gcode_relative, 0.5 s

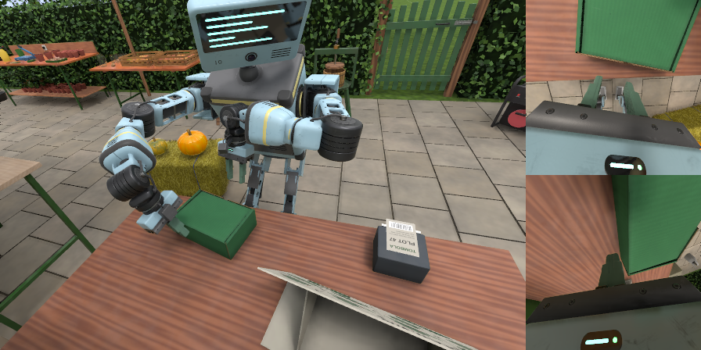R 620 -38 114, -13 36 -92, -98 8 17, 0. L 396 31 155, 23 -5 -97, -19 -98 0, 40. Base. Camera 944 381 657, -72 -33 -62, -35 93 -9

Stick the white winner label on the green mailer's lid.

T1 G91 G1 X0.0 Y0.0 Z0.0 A0.0 B0.0 C0.0 S0.2
T2 G91 G1 X51.7 Y82.9 Z50.9 A3.2 B1.7 C-18.0 S39.7
